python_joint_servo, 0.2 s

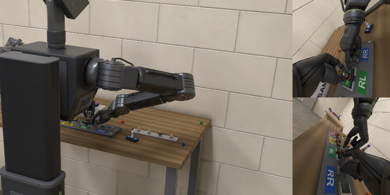R joints 76 45 -117 126 14 -27 58, 366 -19 877, 9 20 -98, 41 88 22, 0, tips 27 65 79, 24 92 102, 5 34 54, -8 32 49, -19 31 45. L joints 88 44 -117 134 30 -53 71, 377 56 917, 0 0 -100, -75 67 0, 0, tips 7 -32 104, 20 -49 105, 6 -38 58, -9 -35 52, -18 -34 47. Torso joints 762. Base. Camera -1072 -769 1567, 89 33 -31, 36 -93 5
right.servo_j([1.332, 0.783, -2.050, 2.200, 0.244, -0.479, 1.007])
right.gripper.move(0.000)
right.move_thumb(0.027, 0.065, 0.079)
right.move_index(0.024, 0.092, 0.102)
right.move_middle(0.005, 0.034, 0.054)
right.move_ring(-0.008, 0.032, 0.049)
right.move_little(-0.019, 0.031, 0.045)
left.servo_j([1.529, 0.764, -2.048, 2.347, 0.532, -0.924, 1.244])
left.gripper.move(0.000)
left.move_thumb(0.007, -0.032, 0.104)
left.move_index(0.020, -0.049, 0.105)
left.move_middle(0.006, -0.038, 0.058)
left.move_ring(-0.009, -0.035, 0.052)
left.move_little(-0.018, -0.034, 0.047)
torso.move(0.762)
base.move(0.000, 0.000, 0.000)

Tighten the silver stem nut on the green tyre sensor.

right.servo_j([1.340, 0.773, -2.060, 2.195, 0.256, -0.487, 1.003])
right.move_thumb(0.028, 0.066, 0.079)
right.move_index(0.023, 0.082, 0.105)
right.move_ring(-0.008, 0.032, 0.050)
right.move_little(-0.018, 0.032, 0.046)
left.servo_j([1.528, 0.764, -2.049, 2.344, 0.532, -0.922, 1.243])
left.move_thumb(0.002, -0.030, 0.104)
left.move_index(0.025, -0.049, 0.105)
